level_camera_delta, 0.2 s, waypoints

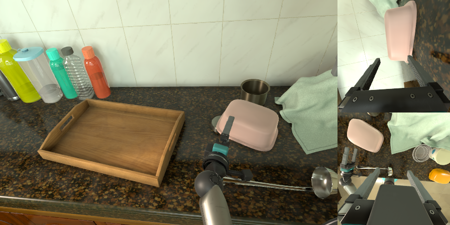R 399 294 430, 0 100 0, 99 0 -14, 80. L 139 526 488, 40 15 90, -12 99 -11, 80. Camera 609, -7 66 75, 99 10 0

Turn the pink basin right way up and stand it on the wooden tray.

R500500500 L503516503
